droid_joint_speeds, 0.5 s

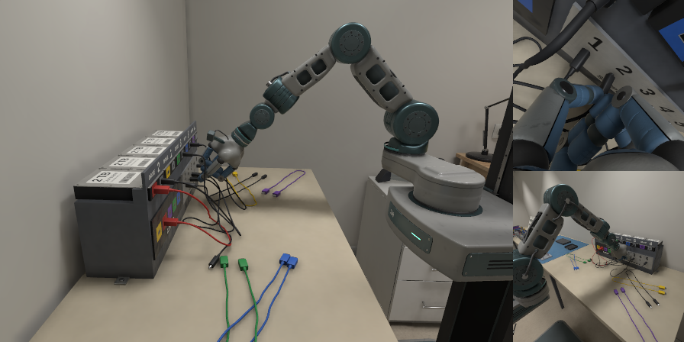R joints 80 -70 37 102 -3 -1 88, 654 -255 94, 67 -8 -74, -13 -99 -1, 0, tips 0 -5 155, -23 0 95, 0 9 155, 16 0 125. Torso joints 580. Base. Camera 574 666 434, -9 -94 -33, -100 8 3

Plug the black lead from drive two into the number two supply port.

[0.00, 0.00, 0.00, 0.01, 0.00, 0.00, 0.00, 1.00, 0.000, 0.000, 0.000, 0.002, 0.000, -0.003, 0.000, 0.000, 0.000, -0.004, 0.000, 0.005, 0.000, 0.000, 0.000, 0.000]
